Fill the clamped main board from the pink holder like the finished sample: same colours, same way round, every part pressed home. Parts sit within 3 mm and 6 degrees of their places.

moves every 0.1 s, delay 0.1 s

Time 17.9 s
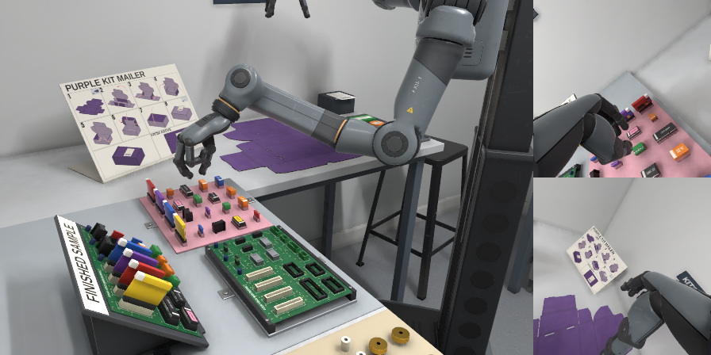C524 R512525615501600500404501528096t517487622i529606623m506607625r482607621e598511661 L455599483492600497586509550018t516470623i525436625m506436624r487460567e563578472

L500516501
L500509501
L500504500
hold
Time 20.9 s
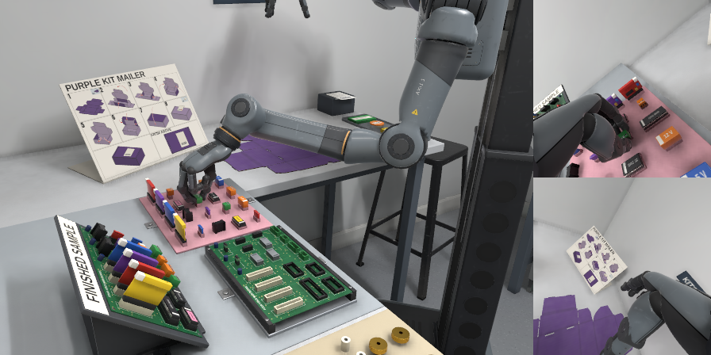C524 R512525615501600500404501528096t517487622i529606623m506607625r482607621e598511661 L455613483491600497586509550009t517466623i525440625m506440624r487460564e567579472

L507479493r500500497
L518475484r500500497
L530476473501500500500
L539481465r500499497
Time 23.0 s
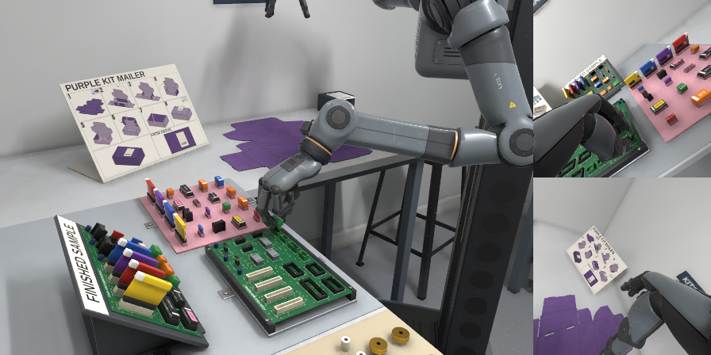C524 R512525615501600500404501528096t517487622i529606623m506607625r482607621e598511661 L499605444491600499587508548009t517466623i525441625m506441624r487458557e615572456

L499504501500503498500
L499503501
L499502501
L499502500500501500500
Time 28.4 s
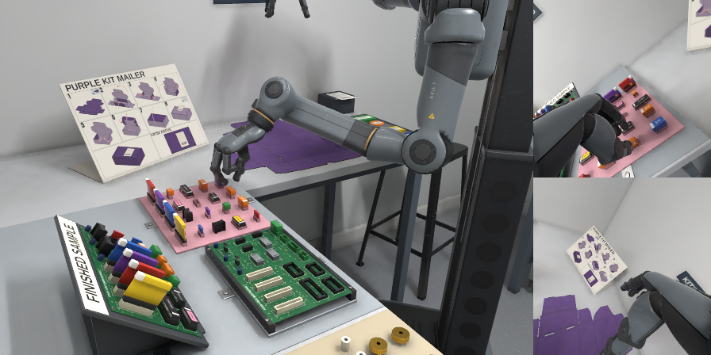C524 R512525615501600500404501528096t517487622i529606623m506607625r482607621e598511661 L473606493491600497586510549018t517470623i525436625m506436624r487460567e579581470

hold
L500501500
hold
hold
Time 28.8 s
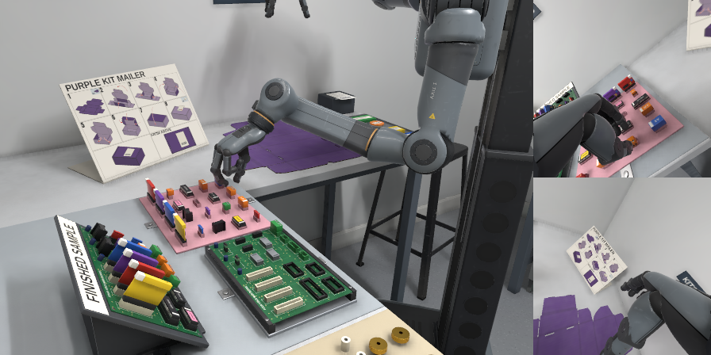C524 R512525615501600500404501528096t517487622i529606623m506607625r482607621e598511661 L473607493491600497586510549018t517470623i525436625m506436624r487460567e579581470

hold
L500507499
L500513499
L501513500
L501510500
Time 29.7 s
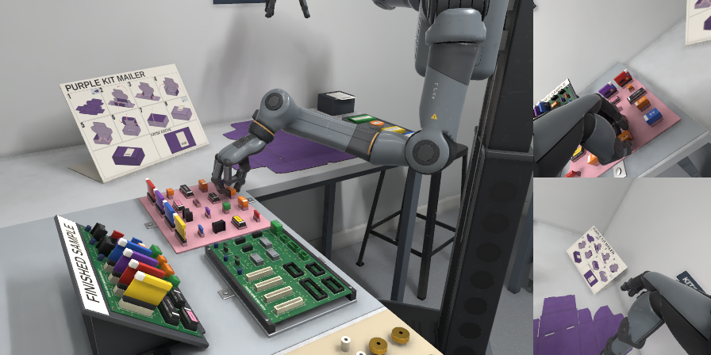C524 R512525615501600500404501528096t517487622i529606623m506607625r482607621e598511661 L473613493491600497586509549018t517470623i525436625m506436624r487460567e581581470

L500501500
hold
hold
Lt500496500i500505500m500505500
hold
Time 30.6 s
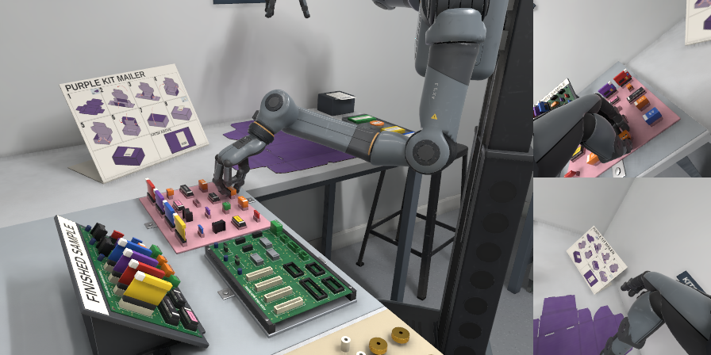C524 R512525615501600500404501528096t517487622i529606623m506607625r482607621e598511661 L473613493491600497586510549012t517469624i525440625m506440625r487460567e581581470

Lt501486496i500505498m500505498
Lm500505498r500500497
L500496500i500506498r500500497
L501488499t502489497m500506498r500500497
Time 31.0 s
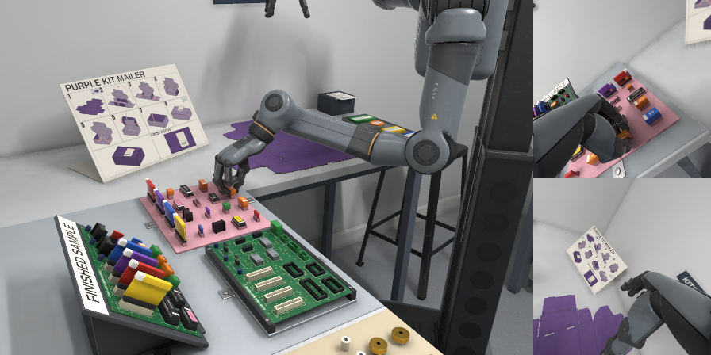C524 R512525615501600500404501528096t517487622i529606623m506607625r482607621e598511661 L473613493491600497586509549010t517467623i525440625m506441624r487460564e581581470

L505480491r500500497
L512476477r500500497
L519478463
L524483452r500499498e529493473
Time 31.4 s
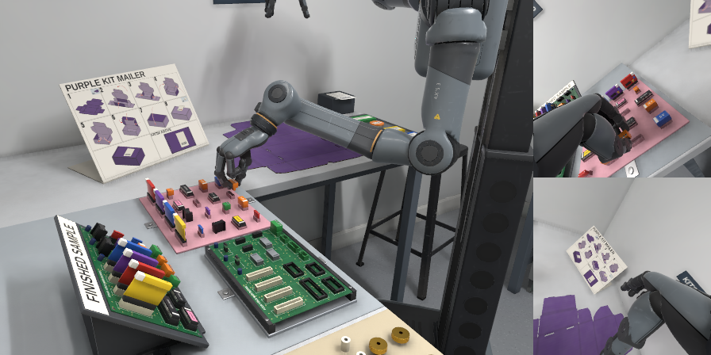C524 R512526615501600500404501528096t517487622i529606623m506607625r482607621e598511661 L476606489490600497587510549009t517467623i525441624m506441624r487460560e583581468

L527488447
L528491446501500499500
L529495445r500499498
L529498446
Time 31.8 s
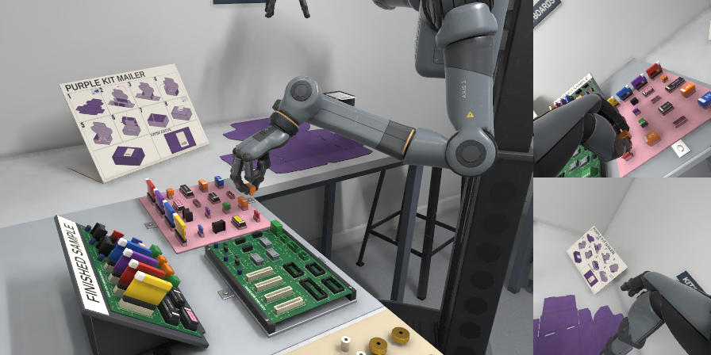C524 R512525615501600500404501528096t517487622i529606623m506607625r482607621e598511661 L487600468491600498587509549009t517467623i525441624m506441624r487459558e597577457

L529500445
L529502446
L527505448500501500500
L523508455
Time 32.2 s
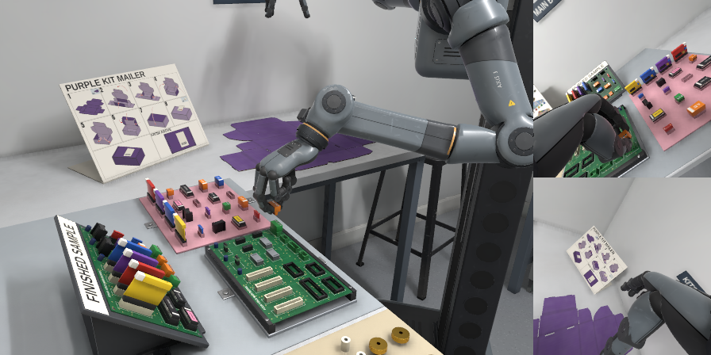C524 R512525615501600500404501528096t517487622i529606623m506607625r482607621e598511661 L500600445491600498587509548009t517467623i525441624m506441624r487458556e614569450

L517510467
L510511482
L504509493
L501507498
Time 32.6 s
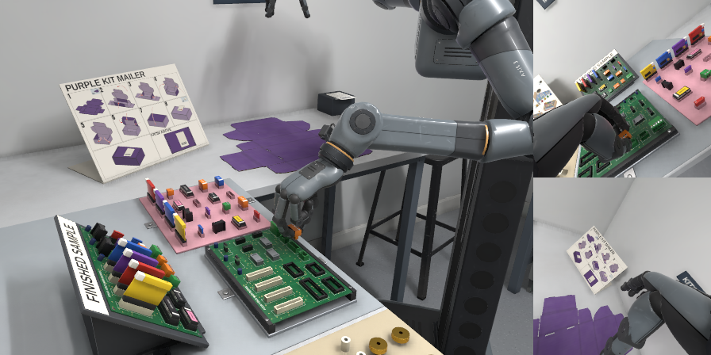C524 R512525615501600500404501528096t517487622i529606623m506607625r482607621e598511661 L507603431491600499588509547009t517467623i525441624m506441624r487458556e623563448

L500504500e500499498
L500502501
L500501500
hold
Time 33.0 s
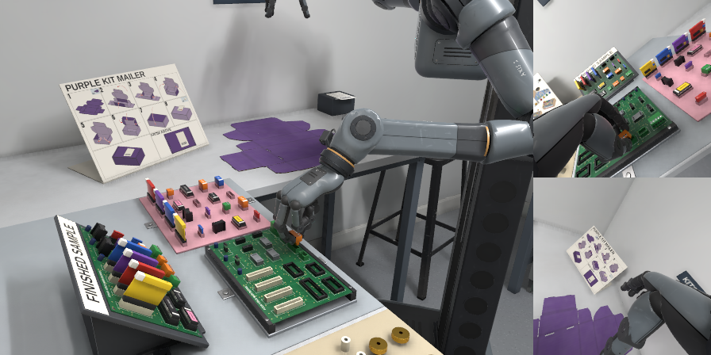C524 R512525615501600500404501528096t517487622i529606623m506607625r482607621e598511661 L507605430491600498588509547009t517467623i525441624m506441624r487458556e624563448

hold
hold
L500501501500501498500
L499502501500502497500
L499502500500502498500
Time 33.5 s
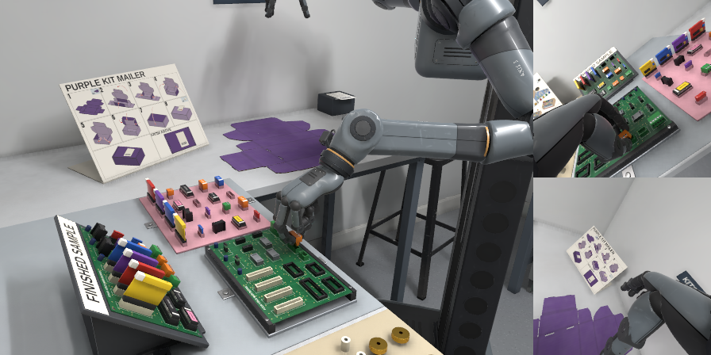C524 R512525615501600500404501528096t517487622i529606623m506607625r482607621e598511661 L507606430492600498588508547009t517467623i525441624m506441624r487458556e623563447

L500502500
L500502500
L501503500t500489496r500499500
L500503500
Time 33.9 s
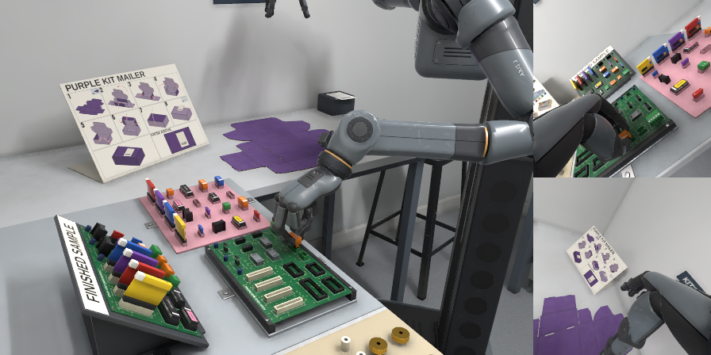C524 R512525615501600500404501528096t517487622i529606623m506607625r482607621e598511661 L507607430494600498589506545009t517467623i525441624m506441624r487458556e622563446

L500503500
hold
hold
hold
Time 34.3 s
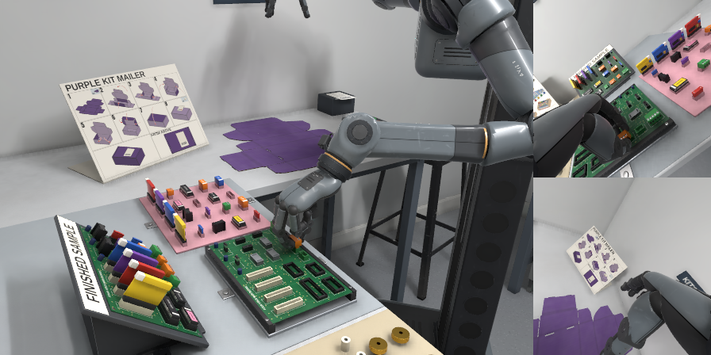C524 R512525615501600500404501528096t517487622i529606623m506607625r482607621e598511661 L507608430494600498589506546009t516467623i525441624m506441624r486457556e622563446

L500502500t502481494i499509497m500509496r500500501
L500504500t503473489i499514495m500513493
L500505500t504472489
L500506500t504472488i499515494m500514493
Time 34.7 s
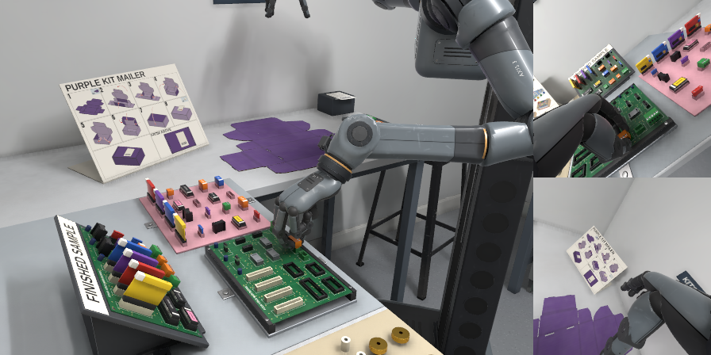C524 R512525615501600500404501528096t517487622i529606623m506607625r482607621e598511661 L507608430493600498589507545008t516466623i525441624m506442624r486457557e622563447

L501508500r500500499
L501510500m500513494
L500512500
L500513500
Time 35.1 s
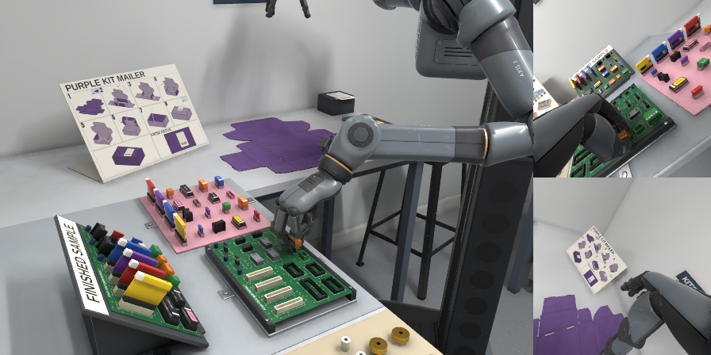C524 R512525615501600500404501528096t517487622i529606623m506607625r482607621e598511661 L507609431492600498589508545008t516466623i525442624m506442624r486457556e622563447

hold
hold
L501509500
L501506499
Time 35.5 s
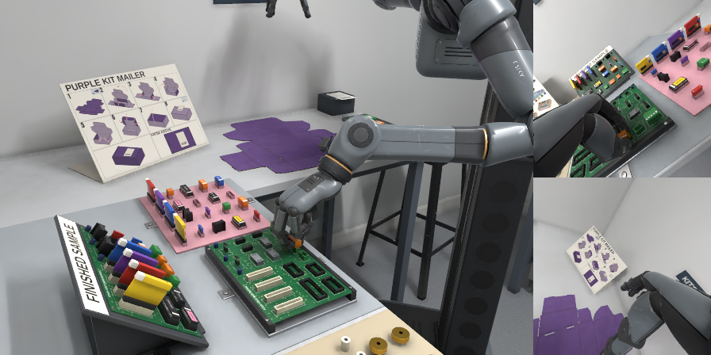C524 R512525615501600500404501528096t517487622i529606623m506607625r482607621e598511661 L507609431492600497589508545008t516466623i525442624m506442624r486457556e622564447

L500503499
L500502500
L500501500
hold
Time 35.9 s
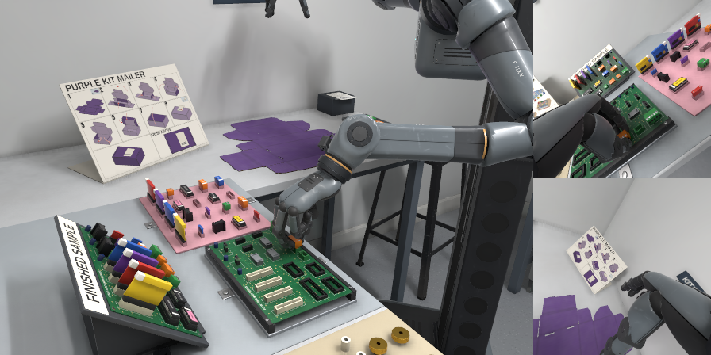C524 R512525615501600500404501528096t517487622i529606623m506607625r482607621e598511661 L507608431493600498589507546008t516466623i525441624m506442624r486457556e622563447

hold
Lt502485495i499508497m500507497
Lt500499500i500501500m500501500
Lt500501500i500499500m500499500
Lt500501500i500498500m500498500
Lt500501500i500498500m500498500
Lt500501500i500498500m500498500
Lt500502500
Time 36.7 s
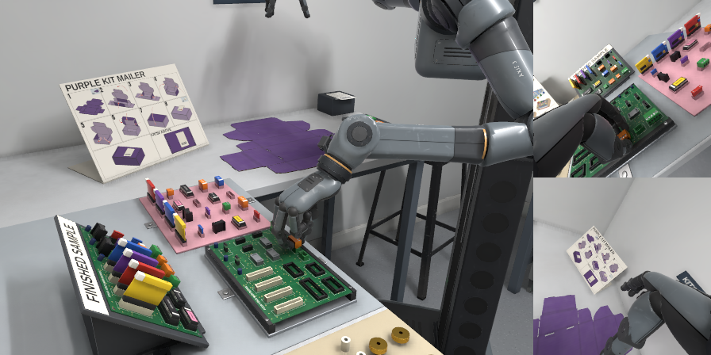C524 R512525615501600500404501528096t517487622i529606623m506607625r482607621e598511661 L507609431494600498589506546013t516468623i525439625m506439624r486457556e622563447

hold
L500495500t500501500m500499500r500501502
L500486499i500499500m500499500r500502506
L496481507m500499500r500503507
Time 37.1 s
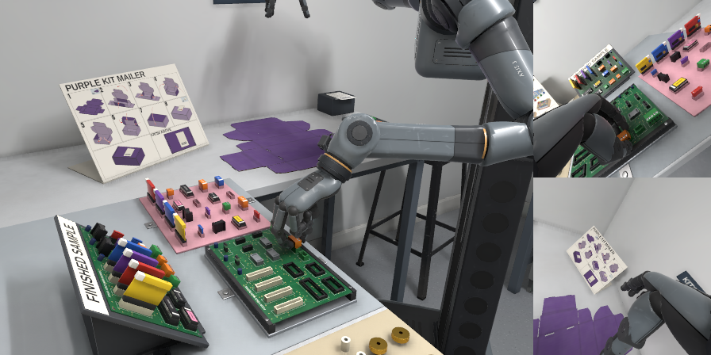C524 R512525615501600500404501528096t517487622i529606623m506607625r482607621e598511661 L507607431494600498589506546016t516470623i525438625m506438624r487458557e622563447

L488483523i500499500m500499500r500502506
L479488538r500500505
L473493548499499500500r500500503e468519507
L470496554500499501500r500500502e463520510
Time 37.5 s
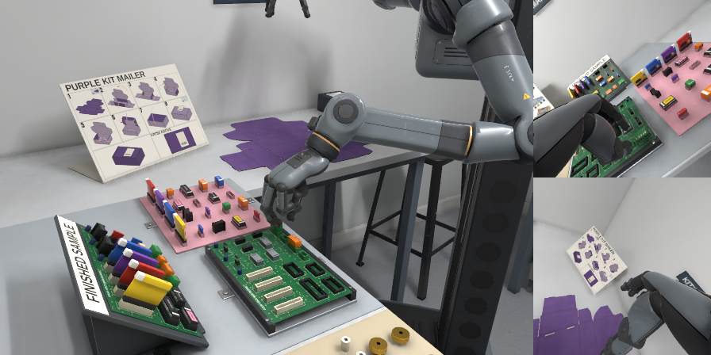C524 R512525615501600500404501528096t517487622i529606623m506607625r482607621e598511661 L503601439493600498589507546017t516470623i525437625m506437624r487460564e617566447

L470498555500499501500r500500501
L471500555
L471500555500500501500
L470501556500500501500
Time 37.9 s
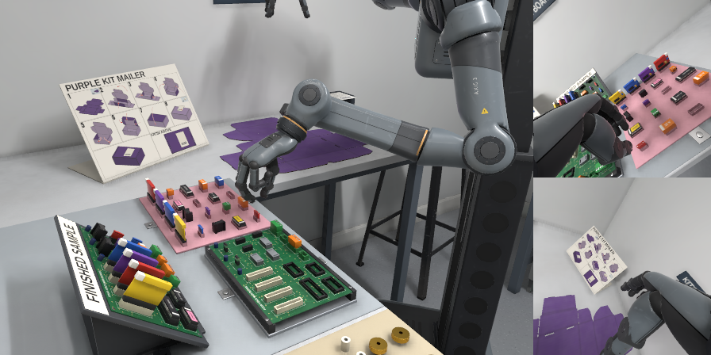C524 R512525615501600500404501528096t517487622i529606623m506607625r482607621e598511661 L488601465493600498588508547017t516470623i525437625m506437624r487460566e600575453

L471502555
L471502555500499501500
L471503555e460504528
L473504552
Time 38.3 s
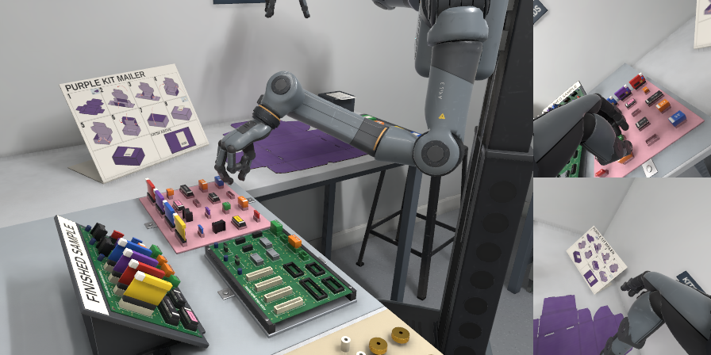C524 R512525615501600500404501528096t517487622i529606623m506607625r482607621e598511661 L475602488491600497587509549017t516470623i525437625m506437624r487460566e583580465

L476506546500500501500
L482507536
L489507522e485498509
L495506511e490498499
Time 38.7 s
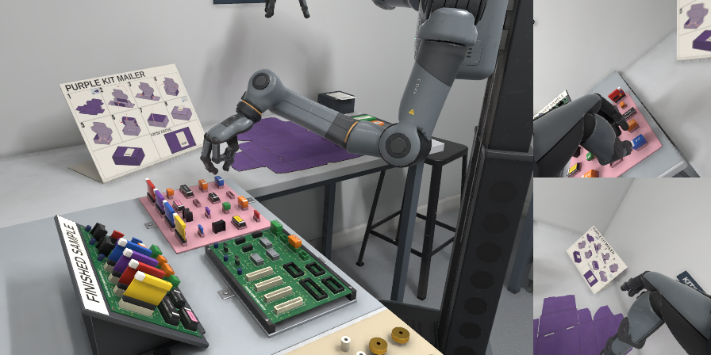C524 R512526615501600500404501528096t517487622i529606623m506607625r482607621e598511661 L466605506491600497587509549017t516470623i525437625m506437624r487460566e569580476

L498505503e496499497
L500505500e500500499
L501503499500499500500e501500499
Le501500500
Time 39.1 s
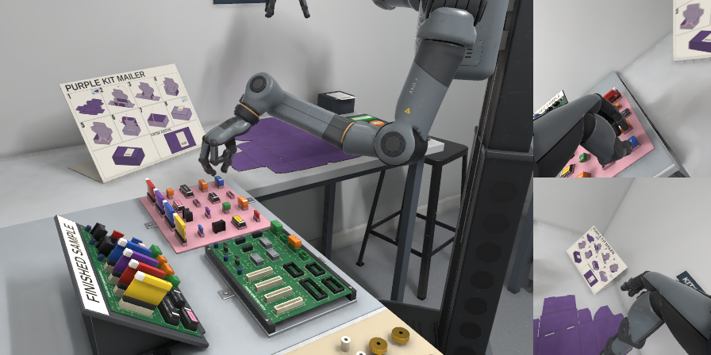C524 R512525615501600500404501528096t517487622i529606623m506607625r482607621e598511661 L465607507491600497587509549017t516470623i525437625m506437624r487460566e566579475

L500500500500500500500
hold
hold
hold
L500506500
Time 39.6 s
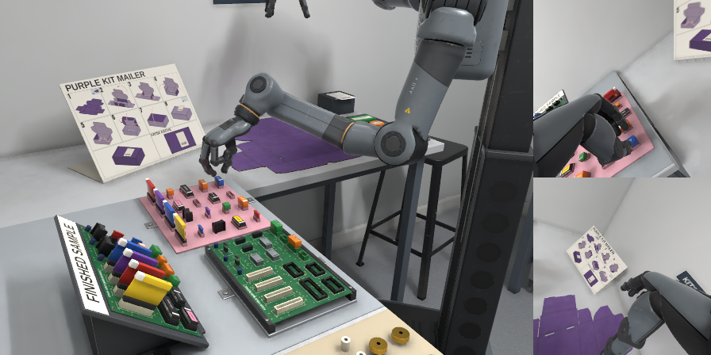C524 R512525615501600500404501528096t517487622i529606623m506607625r482607621e598511661 L465607507491600497586509549017t516470623i525437625m506437624r487460566e566579475

L500512500501499500500
L501513500
L501510500
L500506500
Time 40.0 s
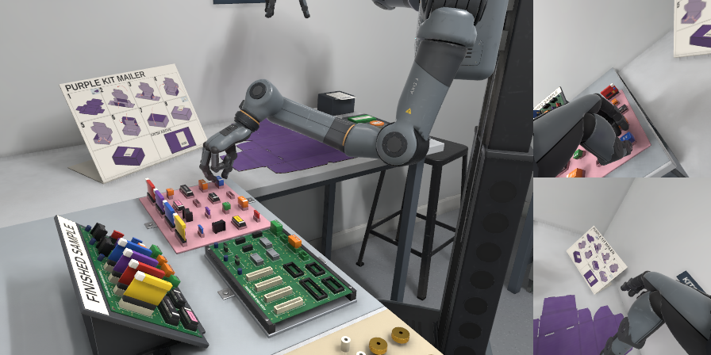C524 R512525615501600500404501528096t517487622i529606623m506607625r482607621e598511661 L465611507491600498586509550017t516470623i525437625m506437624r487460566e567580476

L500503500
L500502500
hold
hold
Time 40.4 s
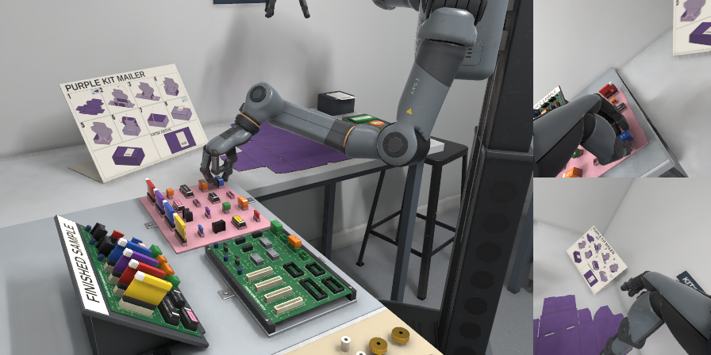C524 R512525615501600500404501528096t517487622i529606623m506607625r482607621e598511661 L465613507491600498586509550017t516470623i525437625m506437624r487460566e568580476

L500500500
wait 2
Lt501496500i500505500m500505500
hold
Li500505500
Lt500502501i500505500m500502500
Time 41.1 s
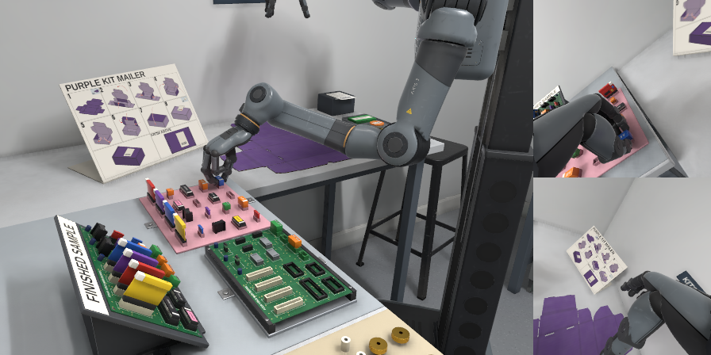C524 R512525615501600500404501528096t517487622i529606623m506607625r482607621e598511661 L465613507491600498586509550011t517468623i525440625m506440625r487460566e568580476

Lt500497499i500502499m500502499
Lt501492497i500503498m500504498r500500497
Lt501486496i500504498m500505498
Lt501488496i500505498r500500497
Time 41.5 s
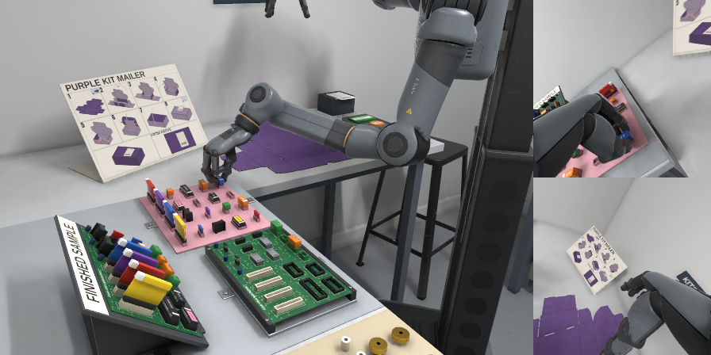C524 R512525615501600500404501528096t517487622i529606623m506607625r482607621e598511661 L465613507491600498586509550009t517467623i525441624m506441624r487460565e568580476

L500496499t501489497m500505498r500500497
L501488497i499507498r500500497
L505481488r500500497
L510478472r500500497
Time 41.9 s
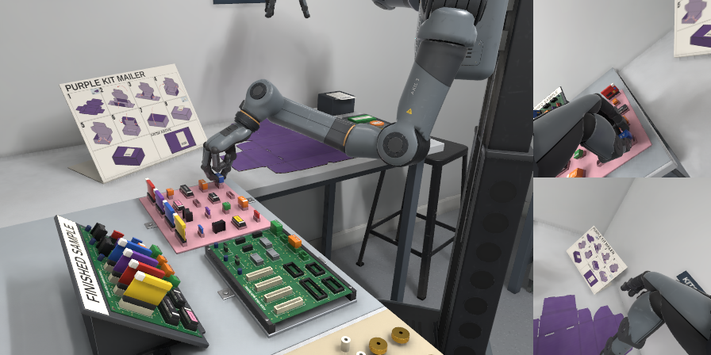C524 R512525615501600500404501528096t517487622i529606623m506607625r482607621e598511661 L465610507491600498586509550008t517466623i525441624m506441624r487460561e568580475

L515480457
L520485447i500506498r500499497e526498468
L522489443500501500500
L522492441
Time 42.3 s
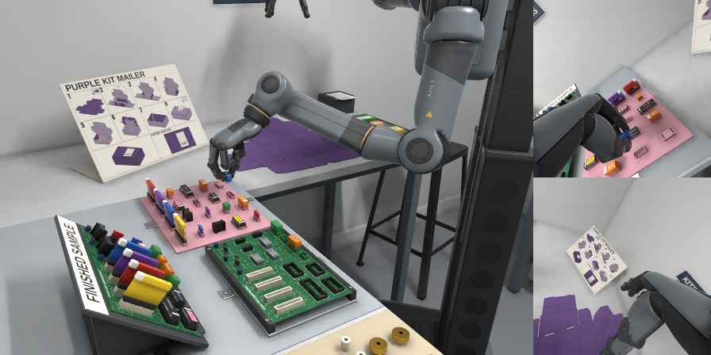C524 R512525615501600500404501528096t517487622i529606623m506607625r482607621e598511661 L472602488491600498586509550008t517466623i525442624m506441624r487459558e576580466

L521494441r500499499
L522496441500500499500
L522498442
L522500441e534484476
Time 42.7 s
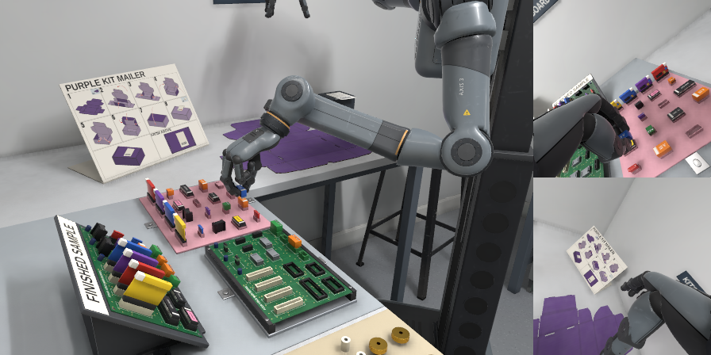C524 R512525615501600500404501528096t517487622i529606623m506607625r482607621e598511661 L482599463491600498587509549008t517466623i525442624m506441624r487458557e591576454

L522502441e533482477
L522503442500501500500e532482481
L521505445
L519507450
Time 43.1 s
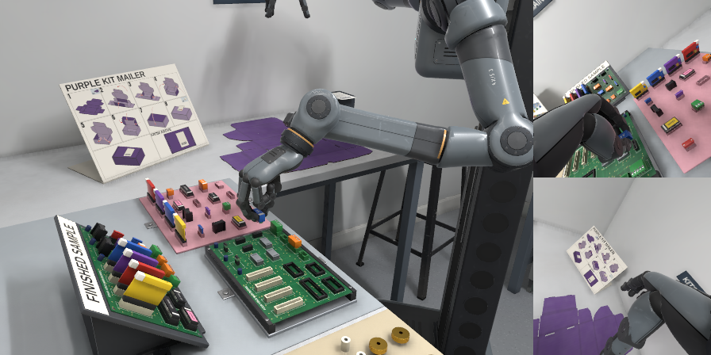C524 R512525615501600500404501528096t517487622i529606623m506607625r482607621e598511661 L492600438491600499588509547008t517466623i525442624m506441624r487458557e605569444

L515510462
L509510478
L504509490
L501507497
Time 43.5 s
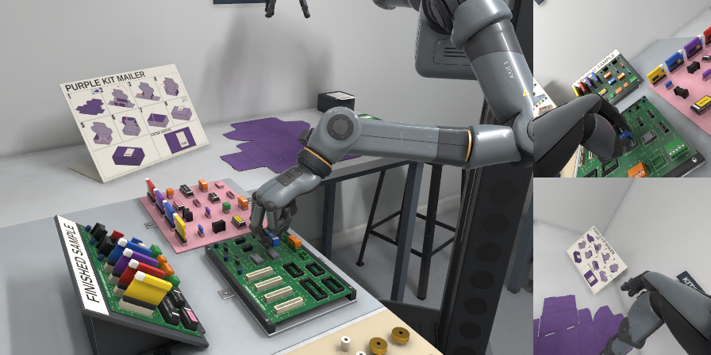C524 R512525615501600500404501528096t517487622i529606623m506607625r482607621e598511661 L497604425491600499588509547008t517466623i525442624m506441624r487458557e613564441

L499504501
L499502501
L500502500
hold
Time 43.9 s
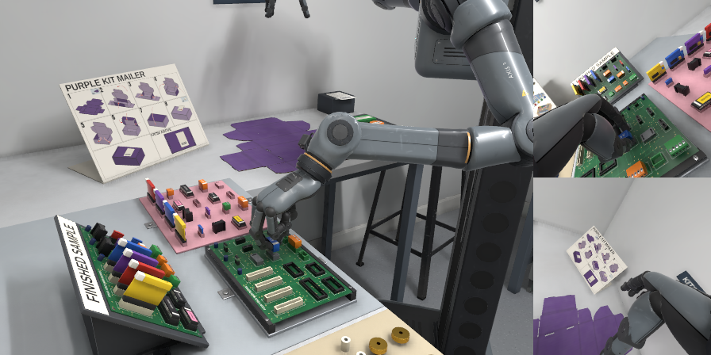C524 R512525615501600500404501528096t517487622i529606623m506607625r482607621e598511661 L497605424491600498588509547008t517466623i525442624m506441624r487458557e613565442

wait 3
L501501500500499500500
L501502500
L500502500
L500502500
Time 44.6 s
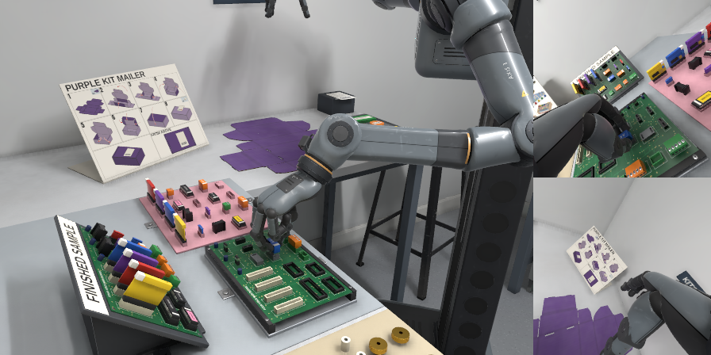C524 R512525615501600500404501528096t517487622i529606623m506607625r482607621e598511661 L497606424491600499587509548008t517466623i525442624m506441624r487458557e613565443

L500503500
L500504500
L500504500
L500505500
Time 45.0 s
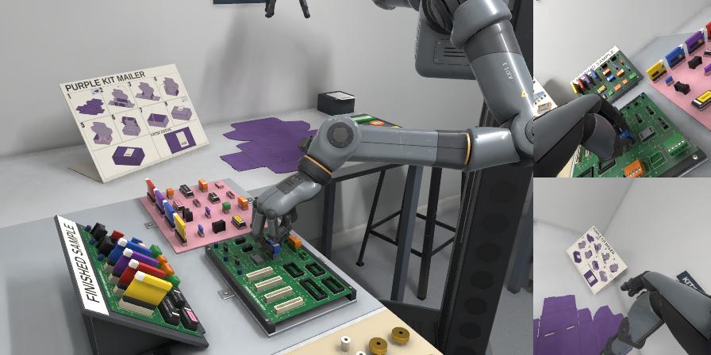C524 R512525615501600500404501528096t517487622i529606623m506607625r482607621e598511661 L497606425491600498587509548008t517466623i525442624m506442624r487458557e613565443

L500506500
hold
hold
hold
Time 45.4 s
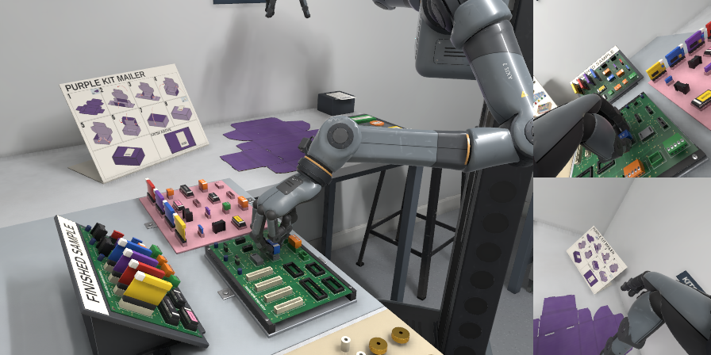C524 R512525615501600500404501528096t517487622i529606623m506607625r482607621e598511661 L497607425490600498587509548008t517466623i525442624m506442624r487458557e613565443

L501507500t503480493i499510496m500509496r500500501
L501510500t504469485i499516493m500515492
L501512500t505466484i499518493m500516492
L500513500i499518492r500499500
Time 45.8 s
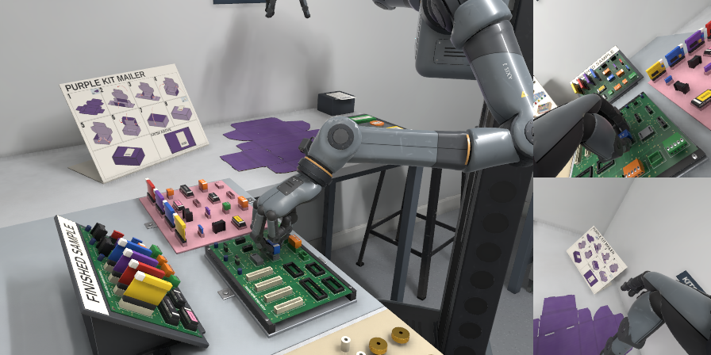C524 R512525615501600500404501528096t517487622i529606623m506607625r482607621e598511661 L497607425490599498587510548007t517465622i525442624m506442623r487458557e613566443

L500515500t505467484r500499499
L501517499m500516492
hold
L501514499
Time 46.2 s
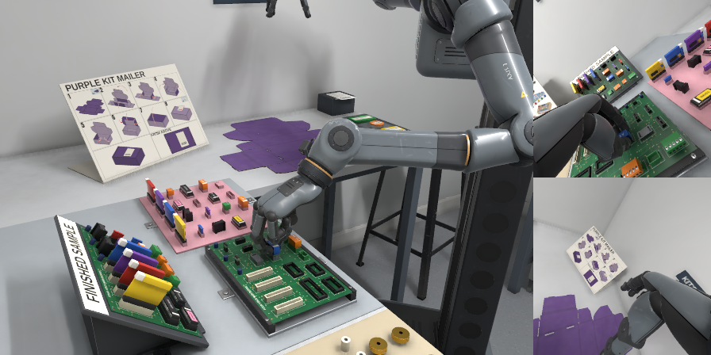C524 R513525615501600500404501528096t517487622i529606623m506607625r482607621e598511661 L497608425489599497587511548006t516465622i525442624m506442623r486457557e613566444

L501510499
L501506499
L501503499
L501501499
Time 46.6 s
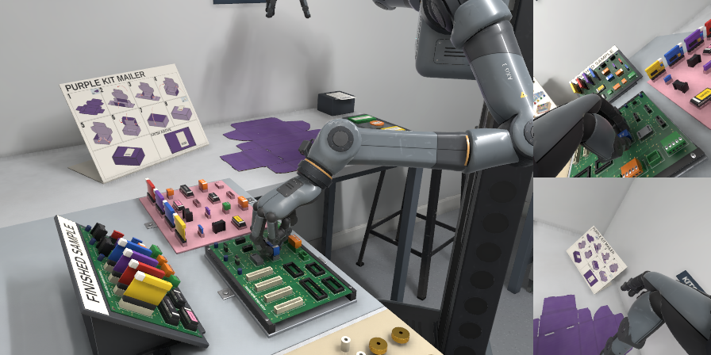C524 R512525615501600500404501528096t517487622i529606623m506607625r482607621e598511661 L497608425490599498587510548006t516464622i525442624m506442623r486457557e613566444

hold
L501501499
hold
hold
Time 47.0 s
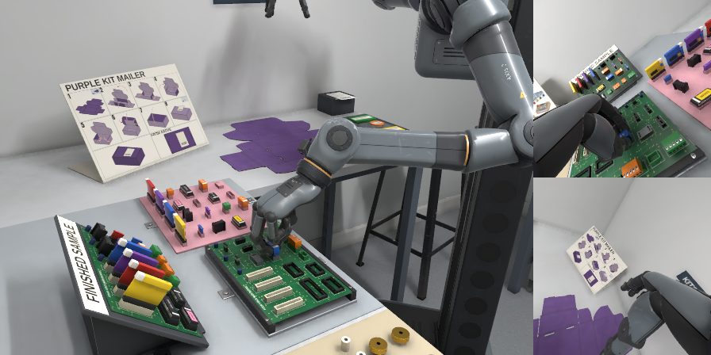C524 R512525615501600500404501528096t517487622i529606623m506607625r482607621e598511661 L497608425491600498587509548006t516465622i525442624m506442623r486457557e613566443

Lt502482494i499509497m500509497
Lt500499500i500500501m500501500
Lt500501500i500499500m500499500
Lt500501499i500499499m500499499
Lt500502499i500498499m500498499
L500501500t500502500i500498500m500498500
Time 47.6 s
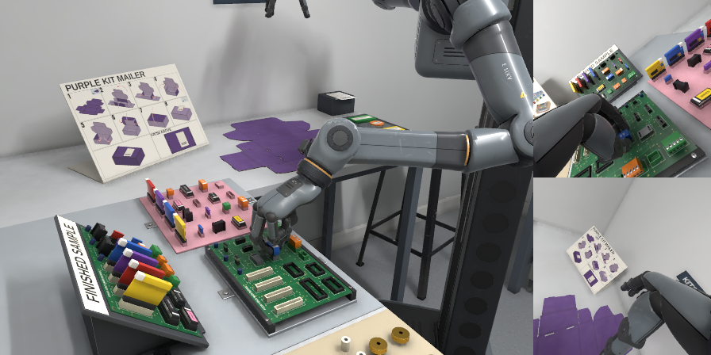C524 R512525615501600500404501528096t517487622i529606623m506607625r482607621e598511661 L497608425491600498587509548011t517467622i525440624m506440624r486457557e613566443

Lt500502500i500498500m500498500
hold
L499495501t500501501i500499500r500502504
L498487503t500501501i500499500m500499501r500503506
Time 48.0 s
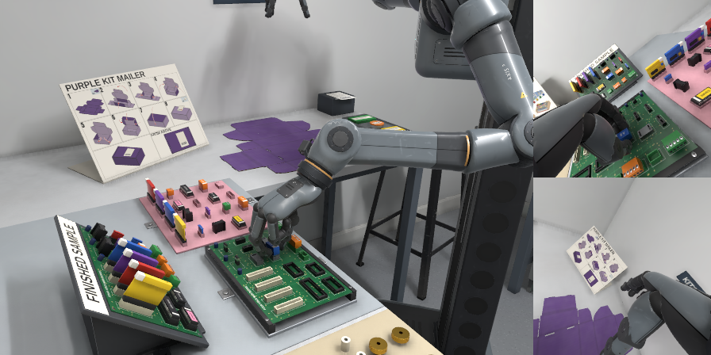C524 R512525615501600500404501528096t517487622i529606623m506607625r482607621e598511661 L497608424491600498587509548015t516469622i525438624m506438624r486457557e613566443

L493482514t500501501i500499500m500499501r500503507
L484483531m500499501r500500506
L476487546i500499500m500499500r500500504e473513506
L472492555499500500500e467515510
